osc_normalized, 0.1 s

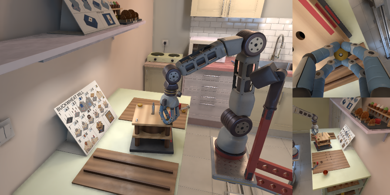R 658 143 194, 0 0 -100, -88 48 0, 1, tips 19 -9 145, 18 8 145, -18 4 145, -18 -4 145. Base. Camera 552 1035 746, 22 -88 -43, -97 -25 1

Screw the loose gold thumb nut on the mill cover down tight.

[0.000, 0.000, 0.000, 0.000, 0.001, -0.360, 1.00, 0.000, 0.000, 0.000, 0.000, 0.000, 0.000, 0.000, 0.000, 0.000, 0.000, 0.000, 0.000, 0.000, 0.000, 0.000]
